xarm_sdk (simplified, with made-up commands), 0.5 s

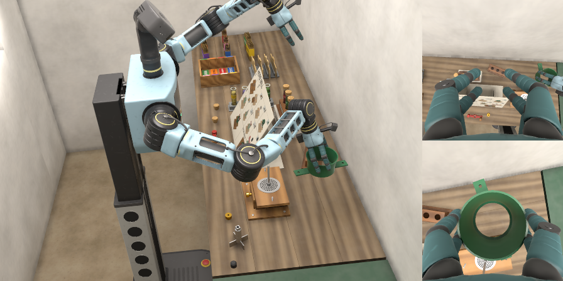R 606 -113 1041, 35 -7 -94, -18 -98 0, 101, tips 19 -58 132, 19 59 132, -19 59 132, -19 -59 132. L 569 228 1353, 50 2 -87, 4 -100 0, 39, tips 19 27 131, 19 -28 131, -19 -27 131, -19 27 131. Base. Camera 211 -1458 2175, 1 80 -60, 99 -7 -8
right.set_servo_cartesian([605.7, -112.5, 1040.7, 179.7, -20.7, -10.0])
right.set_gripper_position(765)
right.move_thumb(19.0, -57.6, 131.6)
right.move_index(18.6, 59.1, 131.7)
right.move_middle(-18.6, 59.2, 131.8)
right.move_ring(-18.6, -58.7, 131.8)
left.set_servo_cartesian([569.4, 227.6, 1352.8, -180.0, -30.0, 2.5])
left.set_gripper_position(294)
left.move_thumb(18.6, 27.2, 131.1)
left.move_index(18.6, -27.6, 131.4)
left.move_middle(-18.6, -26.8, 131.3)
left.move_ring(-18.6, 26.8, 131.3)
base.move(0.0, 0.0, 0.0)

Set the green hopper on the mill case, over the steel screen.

right.set_servo_cartesian([551.0, -93.3, 1045.9, 179.8, -20.1, 14.2])
right.set_gripper_position(652)
right.move_thumb(18.1, -39.6, 134.4)
right.move_index(20.6, 31.1, 134.7)
right.move_middle(-16.6, 33.3, 134.8)
right.move_ring(-16.6, -33.7, 134.8)
left.set_servo_cartesian([569.4, 227.8, 1353.0, -179.9, -30.0, 2.5])
left.move_thumb(18.6, 27.1, 130.6)
left.move_index(18.6, -28.0, 131.3)
base.move(-0.2, -0.3, 0.0)
